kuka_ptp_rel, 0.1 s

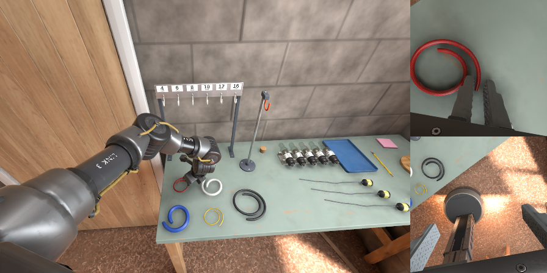R joints 157 -6 142 76 84 71 -131, 487 -313 1501, 0 0 -100, 0 -100 0, 110. L joints 76 8 -124 62 -65 -18 32, 600 244 865, 20 37 -91, 88 -48 0, 14. Torso joints 889. Base. Head 18 41. Camera 130 25 1593, 72 23 -66, 30 -95 0

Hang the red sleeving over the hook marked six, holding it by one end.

L: PTP_REL {A1 0.01, A2 0.08, A3 -0.02, A4 -0.17, A5 0.13, A6 0.12, A7 -0.25}
L: GRIP(11.5)
